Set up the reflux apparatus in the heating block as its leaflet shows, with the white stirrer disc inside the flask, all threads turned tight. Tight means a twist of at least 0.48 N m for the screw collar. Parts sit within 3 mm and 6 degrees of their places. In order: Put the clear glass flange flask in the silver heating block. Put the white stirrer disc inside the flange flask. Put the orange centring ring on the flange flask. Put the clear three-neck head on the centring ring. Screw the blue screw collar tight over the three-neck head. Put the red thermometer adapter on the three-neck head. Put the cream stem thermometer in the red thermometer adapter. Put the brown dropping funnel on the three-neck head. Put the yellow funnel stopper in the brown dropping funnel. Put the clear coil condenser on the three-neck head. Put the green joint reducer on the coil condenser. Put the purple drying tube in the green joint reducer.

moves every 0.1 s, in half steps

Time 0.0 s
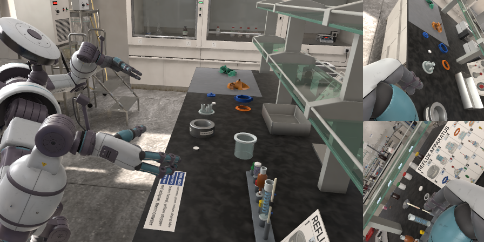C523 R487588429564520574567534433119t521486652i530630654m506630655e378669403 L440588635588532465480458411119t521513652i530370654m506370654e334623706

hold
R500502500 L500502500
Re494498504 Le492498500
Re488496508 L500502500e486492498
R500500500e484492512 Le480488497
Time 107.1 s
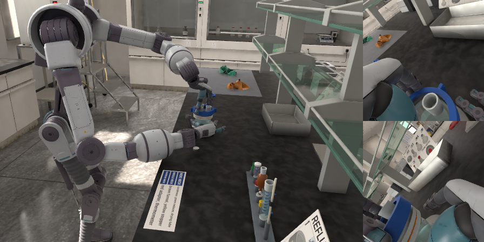C523 R536654627494509599599510505119t521490653i530628654m506672640e409646525 L535635636504600497444500417115t521515651i529377656m506381655e470562717

Rm500502499
Rm500502498
hold
hold
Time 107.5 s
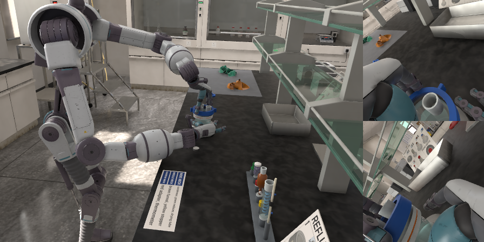C523 R536654628494509599599510505119t521490653i530628654m506675638e409646525 L535635635504600497444500417115t521515651i529377656m506381655e470562717

Rm500501500 L500504500
L500508500
L500512500
L500512500
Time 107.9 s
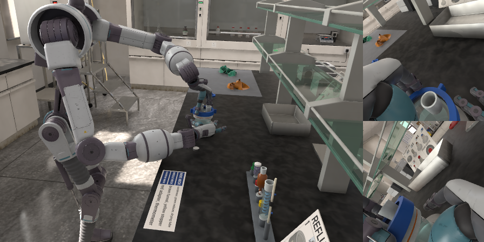C523 R536654628494509599599510505119t521490653i530628654m506676638e409646525 L535636635504600497444500417115t521515651i529377656m506381655e470562716

L500512500
L498512500
L498512500
L500514500
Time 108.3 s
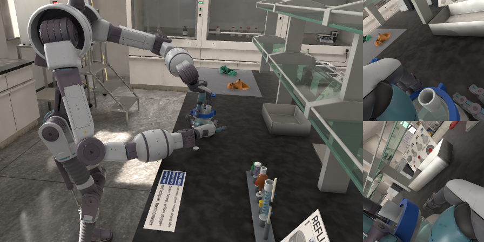C523 R536654628494509599599510505119t521490653i530628654m506676638e409646525 L535639636504600497444500417115t521515651i529377656m506381655e469564716

L500512500
L500510500
L500500500
hold
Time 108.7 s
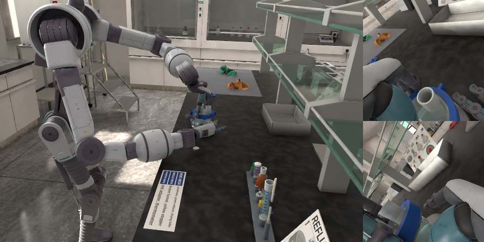C523 R536654628494509599599510505119t521490653i530628654m506676638e409646525 L535640636504600497444500417115t521515651i529377656m506381655e469565716

hold
hold
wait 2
R500500510i499500500
R500502518i499500500
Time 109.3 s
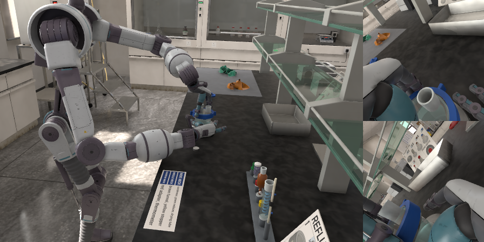C523 R536654628494509599599510505119t521490653i530628654m506676638e409646526 L535640636504600497444500417115t521515651i529377656m506381655e469565716

R499502525i500500499
R498502523i501500500
R499502516
R499502506i500504499
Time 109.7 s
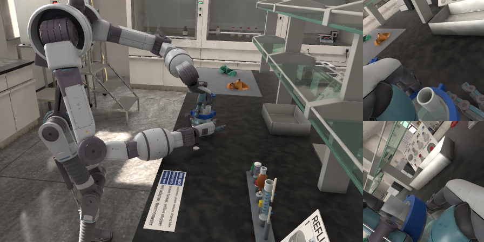C523 R535654633494509599599510506119t521490653i530625655m506676638e410646528 L535640636504600497444500417115t521515651i529377656m506381655e469565716

hold
Ri500501499
Ri500498500
Rt498502499i501499500
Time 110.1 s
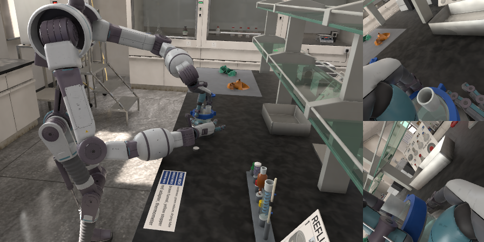C523 R535654633494509599599510505119t521490653i530627654m506676638e409646528 L535640636504600497444500417115t521515651i529377656m506381655e469565716

Rt496515502i500484503
Rt495527504i502484503
Rt497525504i503484503
Rt498525502i502484501
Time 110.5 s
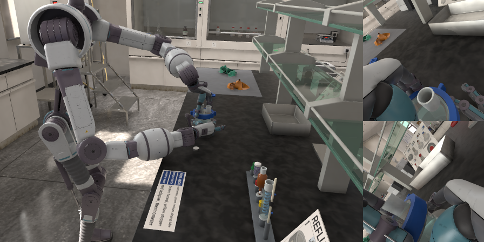C523 R535654633493509599599510506119t517504655i532611657m506676638e409646528 L535640636504600497444500417115t521515651i529377656m506381655e469565716

Rt495526501i500484500
Rt493526500i500484500
Rt491526500
Rt491527499i500484500
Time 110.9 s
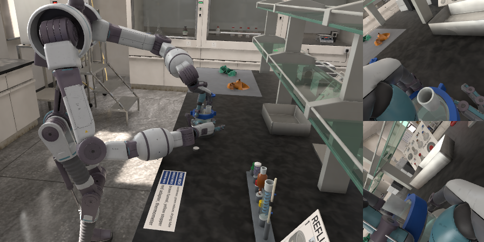C523 R535654632493509599599511506116t515505656i533608657m506676638e409646527 L535640636504600497444500417115t521515652i529377656m506381655e469565716

Rt491528499
Rt491528499
hold
hold
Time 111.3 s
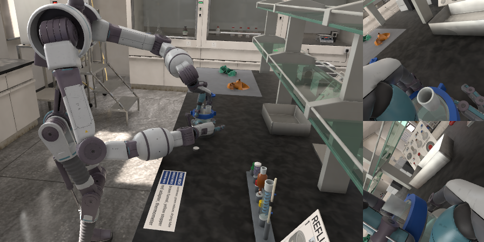C523 R535654633493509599599512506116t512506655i533608657m506676638e410646527 L535640636504600497444500417115t521515652i529377656m506381655e469565716

L500502498500512500500t500484504i499508502m501508500
L500502498500530500500t501477505i498513503m501511500
L500502500500558500500t500476505i499514503e479472549
L502502500500584500500m501512500
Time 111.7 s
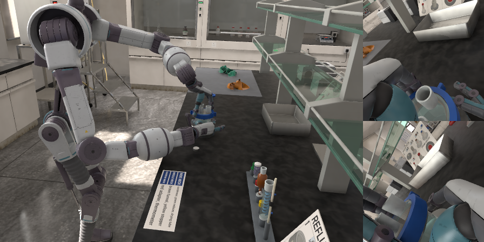C523 R535654633493509599599512506116t512506655i533608657m506676638e410646527 L535640636503600496424500435113t522513652i529377656m506381655e467562721

L500502500500604500500e454454585
L500504500500614500500
L498504500500614500500t499477505e452450575
L498504500502610500500
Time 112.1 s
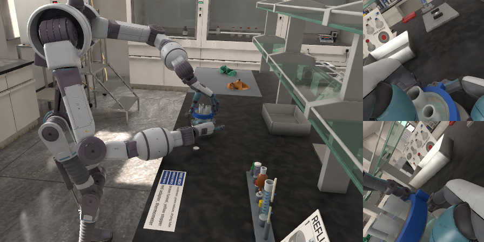C523 R535654633493509599599512506116t512506655i533608657m506676638e410646527 L535639635500600497400500506113t522513652i529377656m506381655e459553736

L496506503502598500500t498478504e477446539
L496506503500584502500
L496508503498574502500e503438504
L497506505500568502500e516424487
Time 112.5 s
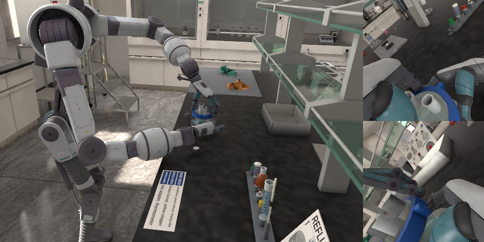C523 R535654633493509599599512506116t512506655i534608657m506676638e410646527 L535640635499600499416500554113t521512652i529376655m506380655e457542740

L497506507500558500500
L499506506500550502500
L499506506500544502500
L501506506502544502500e498534502
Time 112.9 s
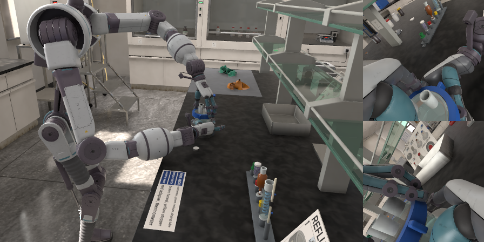C523 R534654633493509599599512506116t511506655i534608657m506676638e410646527 L535639635501600499444501583113t521512652i529377655m506380655e460532737

L499506506502546502500
L499506506502552502500
L501506506500558500500t498480504i500516503
L501506506500562500500
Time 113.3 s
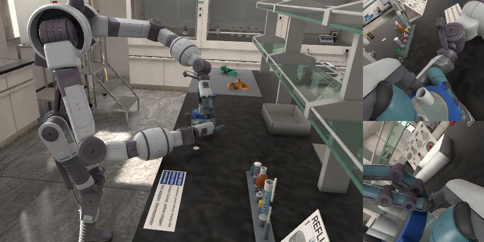C523 R535654633493509599599512506116t511506655i534608657m506676638e410646527 L535640635501600499477501597113t521512652i529377656m506380655e459545737

L501506506502568502500e518548468
L501506506502582502500
L503506505502596502500e547532428
L505506505502608502500
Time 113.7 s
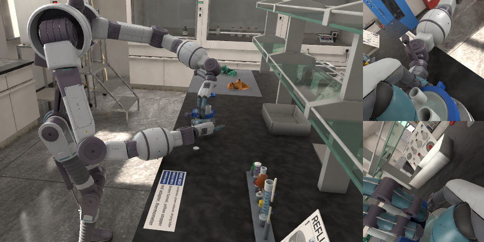C523 R535654633493509599599512506116t511506655i533608657m506676638e410646527 L534640635502600499535500594113t520512652i529377656m506380655e464554728

L505506505502616502500e566508389
L505506507505620503500
L507504507504620501500e560488380
L507506505504620501500e551484388
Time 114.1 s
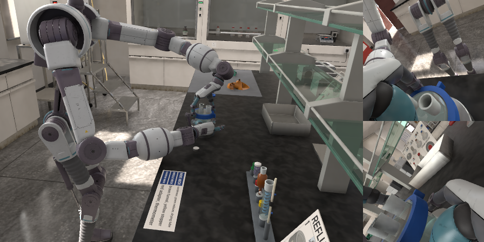C523 R535654633493509599599512506116t511506655i533608657m506676638e410646527 L534640635501600498592499538113t520511652i529377656m506380655e476555707

L507504505504620501500
L507504505506614501500e531476418
L507504505506604501500
L507502505504580501500
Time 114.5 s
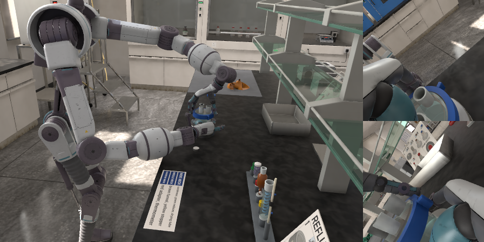C523 R535654633493509599599512506116t511506655i533609657m506676638e410646527 L534640635501600499596499472113t519512652i529377656m506380655e482550692

L507504503504554501500t502481504i499515503m501514500e509482476
L507502505502528500500
L507502503502512500500
hold
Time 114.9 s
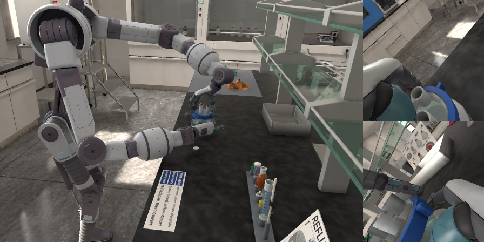C523 R535654633493509599599512506116t511506655i533609657m506676638e410646527 L534640635501600499586499449113t519512652i529377656m506380655e483548690

hold
Lt502488503i500509502m501508500
L507502503t500498500i500502500m500501500
Lt500501500i500499500m500499500
L507502503500498500500
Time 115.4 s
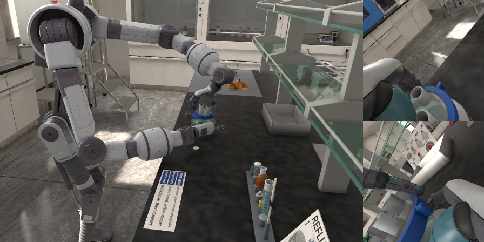C523 R535654633493509599599512506116t511506655i533608657m506676638e410646527 L534640635501600500586499449115t519513652i528376655m505379655e483548690

L506504501500488500500t500501499m501500500
L504510501500474500500t500501499i500501500m501500500
L502510500500450500500t500505497i500496498m500497500e494520511
L502508500498424500500t501510495i500490495m500489498e489522525
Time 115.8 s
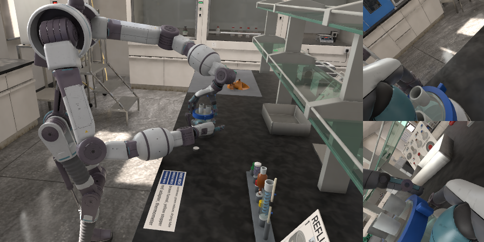C523 R535654633493509599599512506116t511506655i533608657m506676638e410646527 L535641636501600500591499459118t519514651i529375655m506376655e482550690

L504504499498404500500t502511494i501484491m500486495e483522546
L503502504498392500500t504512493i501485491m500483491
L500504502498388500500t502511494i501487492m500486490e466524586
L501500504498386498500t502508496i500493496m500490493
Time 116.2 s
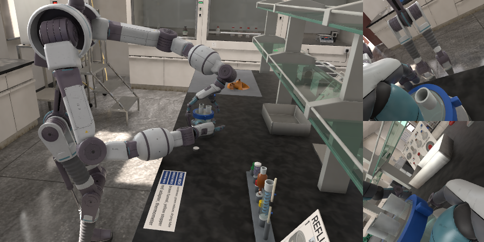C523 R535654633493509599599512506116t511506655i534608657m506676638e410646527 L535642635501600501594499534119t522530643i530356644m506357646e478555702

L502498502496386499500i500497498e448506608
L498504502496386499500t501500500
L502500502496386499500e437494612
L500502502494390499500t495498500e437484604
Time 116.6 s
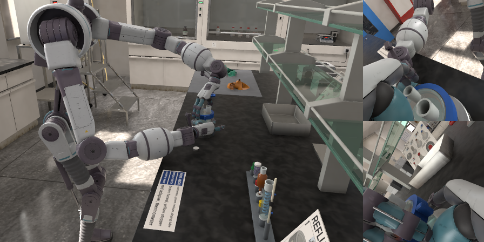C523 R535654633493509599599512506116t511506655i533608657m506676638e410646527 L535641635500600503542497591119t523533642i530353642m506352643e468555722

L500500502493400497500t498499500
L500498500495412497500
L500500500495424497500e471456547
L500500500496438499500
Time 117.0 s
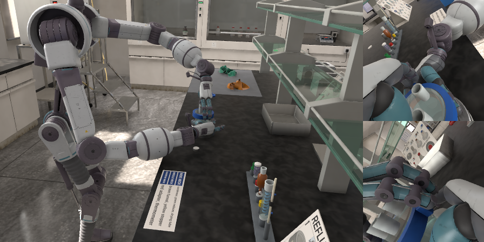C523 R535654633493509599599512506115t511506655i533608657m506676638e410646527 L535641636500600501480499598119t521531642i530353642m506352643e460548736

L502500502498450498500e496438513
L500502500498456498500e506430499
L502502502500456498500e505438497
L500500500500456498500e499472504
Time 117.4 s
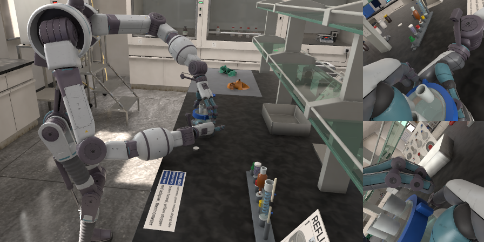C523 R535654633493509599599512506116t510506655i533608657m506676638e410646527 L535641636500600500449500586119t521531642i530353642m506352643e460535737

L498502498500456500500e489516514
L500502500500454498500e476552525
L504500501500452498500e471578526
L504502501500450498500e471588520
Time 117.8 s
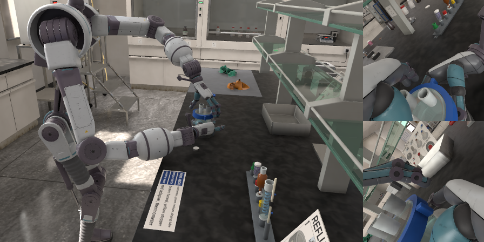C523 R535654633493509599599512506115t510506655i533608657m506676638e410646527 L535641635500600500424500565119t521531642i530353642m506352643e457542740

L504502499500444500500
L504500499500430498500
L504500499500428498500
L502502500502442498500
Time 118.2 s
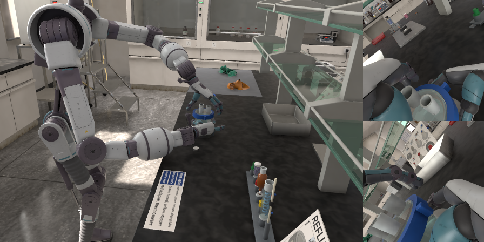C523 R535654633493509599599512506115t510506655i533608657m506676638e410646527 L535641635500600499404500527119t521531642i530353642m506352643e454556740

L502502502502464500500
L502504502502482500500
hold
L500502500502500500500
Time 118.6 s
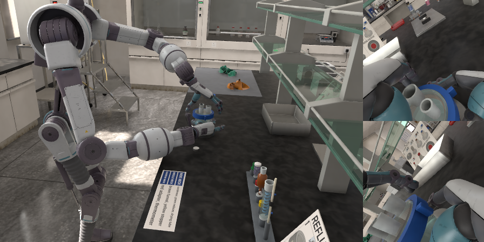C523 R535654633493509599599512506115t510506655i533608657m506676638e410646527 L535641635501600499400501510119t521531642i530353642m506352643e455559738

Le504492499
hold
hold
hold
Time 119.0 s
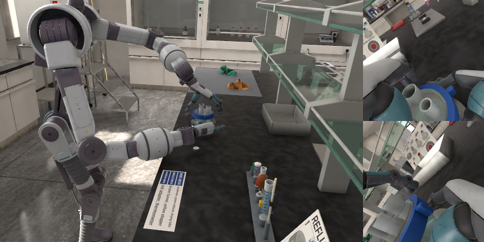C523 R535654633493509599599512506115t510506655i533608657m506676638e410646527 L535641636501600500401501510119t521531642i530353642m506352643e456558738

hold
L504502501
L504504501
hold
hold
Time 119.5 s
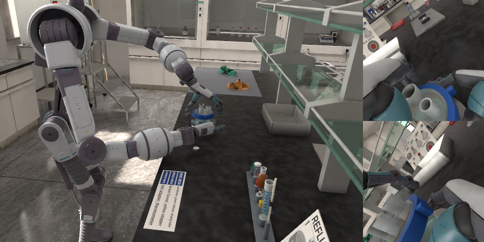C523 R535654633493509599599512506115t510506655i533608657m506676638e410646527 L535641636501600500401501510119t521531642i530353642m506352643e456559738

hold
Lt500497501i500502502m500503502
Lt500495503i500505504m500505504
Li500505504m500505504
Li500506504m500505504
Li500506504m500506504
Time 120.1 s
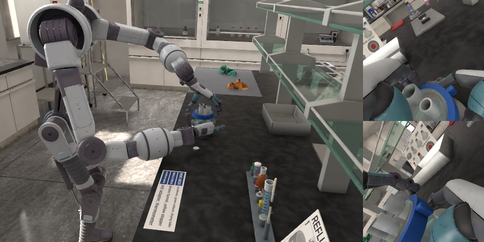C523 R535654633493509599599512506115t510506655i533608657m506676638e410646527 L535641636501600500401501510119t521527645i530359647m506358648e456559738

Lt500499501i500506504m500506504
Lt500497501i500506503m500506503
Lt500496502i500507504m500506503
Li500506503m500505503
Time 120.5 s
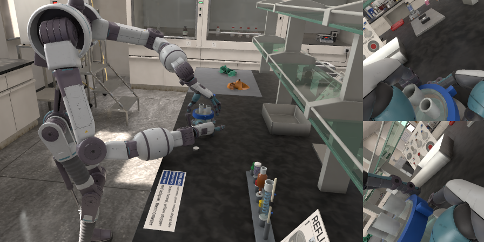C523 R535654633493509599599512506115t510506655i533608657m506676638e410646527 L535641636501600500401501510119t521523646i530366651m506365652e456559738

Lt501496503i500506503m500505503
Lt501496503i500506502m500505501
Lt500495503m500506500
Lt500494503i500498500m500505500
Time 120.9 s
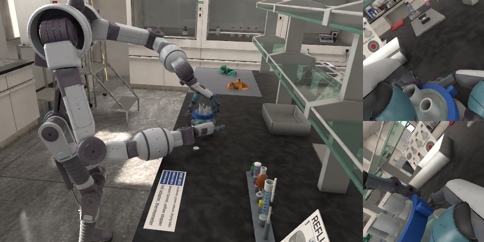C523 R535654633493509599599512506116t510506655i533608657m506676638e410646527 L535641636501600500401501510119t522519650i530372654m506372654e456559738

Lt500494502m500506500
Lt500494502m500506500
Lt500495502m500505500
Lt500496501m499500500
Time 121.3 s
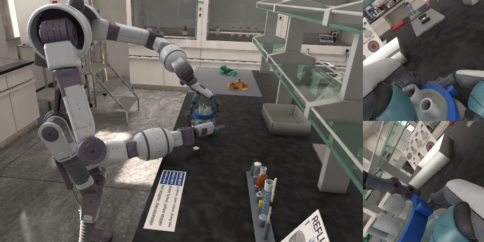C523 R535654633493509599599512506115t510506655i533608657m506676638e410646527 L535641636501600500401501510119t522513652i530370653m506378654e456559738

Lt500488503i500505502m500503501
Lt500478504i500511503m500506500
Lt500468504i500517504m500511500
L504504501500504500500t501469505
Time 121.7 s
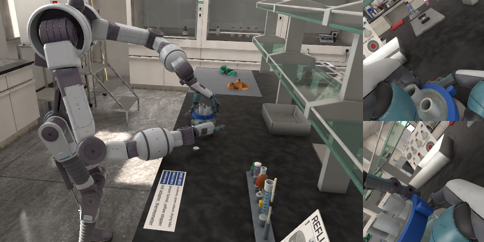C523 R535654633493509599599512506115t510506655i533608657m506676638e410646527 L535641636500600500401500510116t521511652i530373654m506377654e456558738

L504506501500516498500
L504504501500534498500t500472503m501511500
L502504502500558500500e492466520
L502506502500574502500
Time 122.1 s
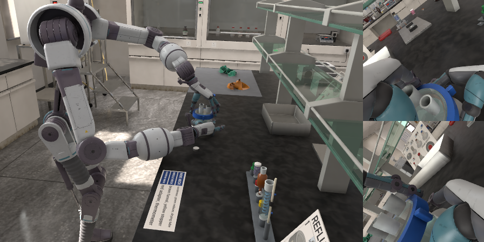C523 R535654633493509599599512506115t510506655i533608657m506676638e410646527 L535641636501600500405501532113t522508653i530373654m505377654e454555740

L502504502500570502500
L502504500498560502500e511440496
L502504500498552502500t499474503i499516504m501512501
L502504502500550502500
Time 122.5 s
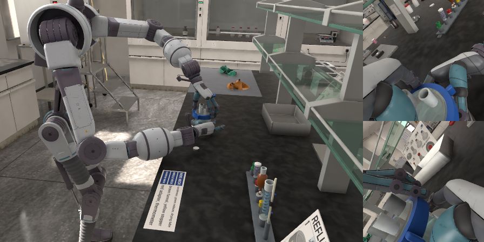C523 R535654633493509599599512506115t510506655i533608657m506676638e410646527 L535641636501600500425501566112t522507653i530372654m505377654e456544741

L502506502501548504500
L502506502501548504500e515490485
L502506502501548504500e514506487
L502506502502550502500
